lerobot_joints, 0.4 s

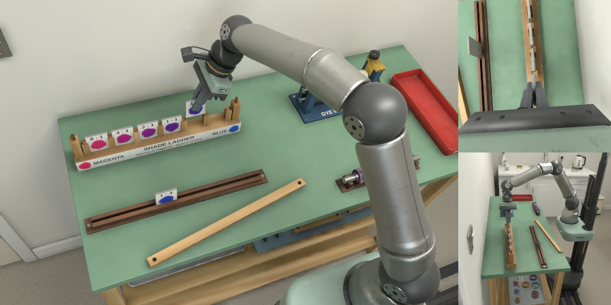R joints -26 31 -10 81 31 64 95, 580 285 132, -1 40 -92, 100 1 0, 5. Torso joints 440. Base. Camera -55 508 940, 49 -26 -83, -34 -94 10
{"j1.pos": -26.4, "j2.pos": 31.4, "j3.pos": -9.7, "j4.pos": 80.7, "j5.pos": 30.6, "j6.pos": 64.4, "j7.pos": 95.1, "grip.pos": 5, "t1.pos": 439.5, "forward.pos": 0.0, "left.pos": 0.0, "turn_left.pos": 0.0}

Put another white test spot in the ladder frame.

{"j1.pos": -26.3, "j2.pos": 31.8, "j3.pos": -9.5, "j4.pos": 81.4, "j5.pos": 30.8, "j6.pos": 63.4, "j7.pos": 94.6, "grip.pos": 0, "t1.pos": 439.5, "forward.pos": 0.0, "left.pos": -0.2, "turn_left.pos": 0.0}
